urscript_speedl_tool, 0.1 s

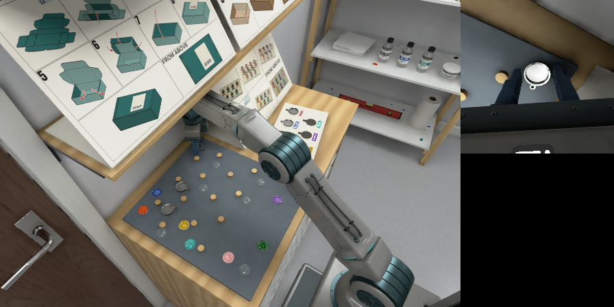R -142 739 677, -1 100 0, 2 1 100, 44. Base. Camera 763, -3 76 65, 100 4 0

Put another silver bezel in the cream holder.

speedl(in_tool([0.000, 0.000, 0.000, 0.00, 0.00, 0.00]), a=5)
rq_move(181)
set_base([0.000, 0.000, 0.00])
